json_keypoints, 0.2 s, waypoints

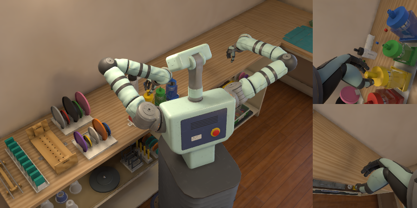R 484 -459 202, 1 0 -100, 99 -13 1, 30, tips 13 18 104, 20 61 105, 6 61 105. L 413 101 172, 2 32 -95, -100 -3 -4, 25, tips 13 -20 105, 21 -58 106, 6 -58 105. Base. Camera -902 561 1361, 68 -26 -68, -36 -93 0
{"right": {"points": [483.5, -458.8, 321.9, 459.2, -455.4, 201.8, 509.1, -462.1, 202.0], "thumb": [13.1, 17.9, 104.4], "index": [19.8, 61.0, 105.1], "middle": [5.7, 60.6, 105.4]}, "left": {"points": [410.2, 62.6, 285.6, 390.5, 100.1, 171.0, 435.8, 101.4, 172.7], "thumb": [12.5, -20.2, 104.8], "index": [20.6, -58.1, 105.5], "middle": [5.6, -58.1, 104.9]}, "base": [0.0, 0.0, 0.000]}

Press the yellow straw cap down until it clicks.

{"right": {"points": [483.7, -458.1, 322.5, 458.8, -455.5, 202.4, 508.6, -461.4, 202.5], "thumb": [13.0, 17.2, 104.4], "index": [19.6, 61.0, 105.0], "middle": [5.7, 61.5, 105.5]}, "left": {"points": [410.6, 66.1, 298.7, 390.1, 100.0, 183.1, 436.2, 101.5, 184.6], "thumb": [12.7, -19.1, 104.8], "index": [20.6, -58.2, 105.5], "middle": [5.5, -58.5, 105.0]}}
